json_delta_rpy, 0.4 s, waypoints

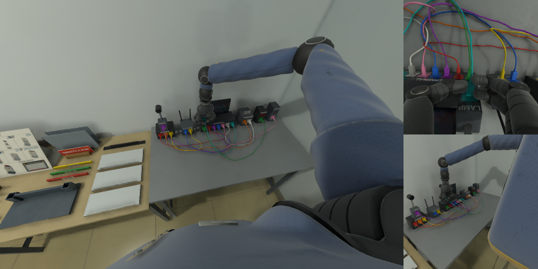R 803 -185 919, 6 0 -100, 1 100 0, 8, tips 0 -17 158, 15 10 159, -15 16 160. Base. Head -12 50. Camera 133 -22 1616, 62 -13 -77, -21 -98 0

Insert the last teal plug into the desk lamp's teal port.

{"arm": {"position": {"x": 1.6, "y": 0.9, "z": 0.4}, "rotation": {"roll": 0.0, "pitch": 0.0, "yaw": -0.2}, "grip": 0.15, "thumb": {"thumb_x": 0.0, "thumb_y": -6.7, "thumb_z": 1.1}, "index": {"index_x": 0.0, "index_y": 11.4, "index_z": 0.4}, "middle": {"middle_x": 0.0, "middle_y": 6.1, "middle_z": 0.6}}, "base": {"forward": -0.1, "left": 0.1, "turn_left": 0.0}}
